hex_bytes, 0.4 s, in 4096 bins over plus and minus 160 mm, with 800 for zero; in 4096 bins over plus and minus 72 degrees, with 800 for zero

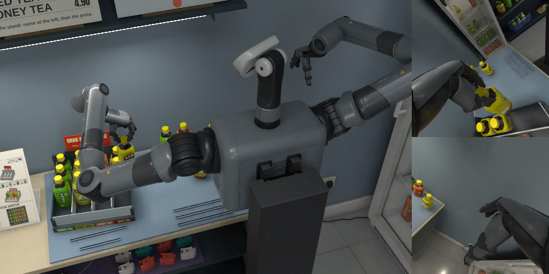R 314 979 1448, 0 100 0, -28 0 96, 96, tips 17 -13 122, 29 106 123, 6 107 125, -18 107 121. L -333 1158 1319, 0 100 1, -94 0 -35, 19, tips 17 -28 123, 25 -63 125, 6 -64 125, -14 -43 56. Camera 1476, -2 66 75, 100 3 0

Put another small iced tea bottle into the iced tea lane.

80080080080080080000080080080080080080080080080080080080082A9FC98D803800A22F5B800800800800800800800800800800800800
